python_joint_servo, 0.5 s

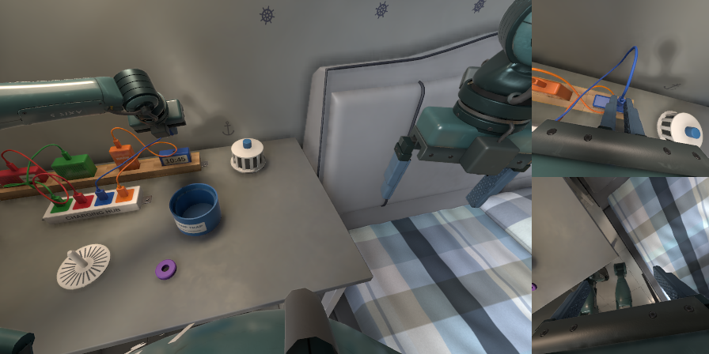R joints 109 52 -90 120 -72 97 -111, 369 -193 996, 0 0 -100, 0 -100 0, 110. L joints 99 54 -108 95 -122 62 -105, 610 337 900, 59 20 -78, 37 -93 5, 13. Torso joints 317. Base. Camera 111 11 1249, 71 10 -69, 14 -99 0
right.servo_j([1.907, 0.914, -1.568, 2.092, -1.257, 1.699, -1.942])
right.gripper.move(0.110)
left.servo_j([1.732, 0.940, -1.884, 1.650, -2.131, 1.077, -1.833])
left.gripper.move(0.013)
torso.move(0.317)
base.move(0.000, 0.000, 0.000)

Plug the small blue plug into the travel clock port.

left.servo_j([1.722, 0.961, -1.908, 1.689, -2.231, 1.068, -1.817])
left.gripper.move(0.000)
